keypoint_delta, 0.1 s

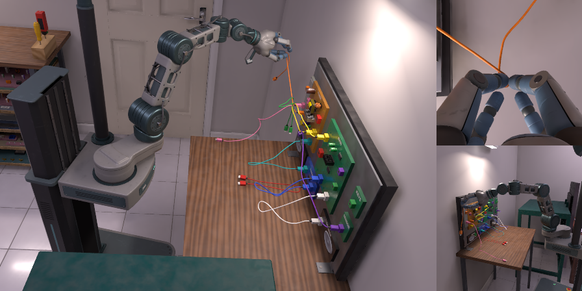R 340 637 1468, 85 41 33, 2 -64 77, 21, tips 0 -14 159, 11 0 158, 0 26 158, -25 0 157. Base. Camera 1068, 6 62 78, 100 -9 0

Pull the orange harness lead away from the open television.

R499500500501490515500508492t500504499i496500498m500501500r499500500 B500500500
